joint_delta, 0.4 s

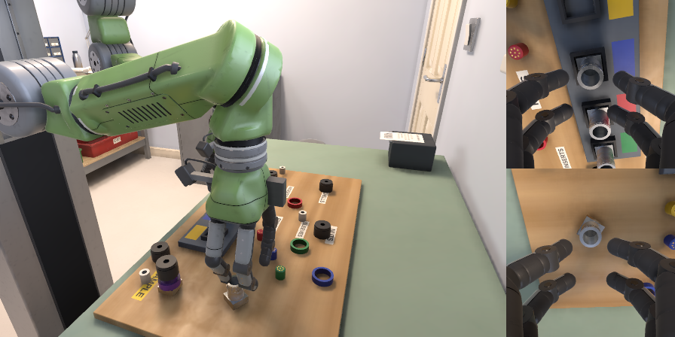R joints -1 12 64 28 132 131 44, 594 -190 84, 0 0 -100, 2 100 0, 31, tips 18 -24 147, 18 23 147, -18 23 147, -18 -23 147. L joints -25 -7 72 44 53 -139 67, 487 9 70, 0 0 -100, -98 19 0, 39, tips 18 27 146, 18 -28 147, -18 -25 146, -18 25 146. Torso joints 731. Base. Camera 729 -501 374, -33 85 -40, 94 35 -2

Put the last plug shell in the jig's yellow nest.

R500500501500499500500499t500500500i500500500m500500500r500500500 L566421602510553430487501t500500500i500499500m500497500r500503500 B500500500
